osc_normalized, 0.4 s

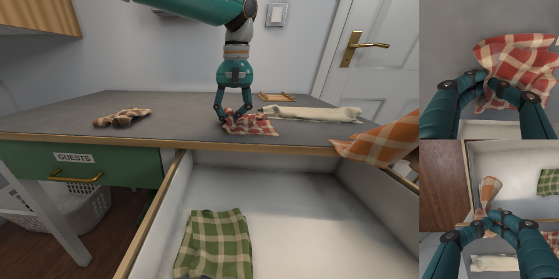R 395 -310 313, 0 0 -100, 1 100 0, 0, tips 0 -3 141, 12 7 145, -12 7 144. L 592 -18 195, 1 0 -100, -1 -100 0, 0, tips 0 6 141, 12 -9 145, -12 -9 145. Base. Head 5 28. Camera 190 8 341, 88 8 -47, 9 -100 0

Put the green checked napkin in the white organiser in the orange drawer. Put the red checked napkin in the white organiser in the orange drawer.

[0.000, 0.000, 0.000, 0.000, 0.000, 0.000, 1.00, 0.000, 0.000, 0.000, 0.000, 0.000, 0.000, 0.000, 0.000, 0.000, -0.002, -0.025, 0.088, 0.000, 0.000, 0.000, 1.00, 0.000, -0.010, -0.002, 0.000, 0.000, 0.000, 0.000, 0.000, 0.000, 0.000, 0.000, 0.000, 0.000, 0.000]
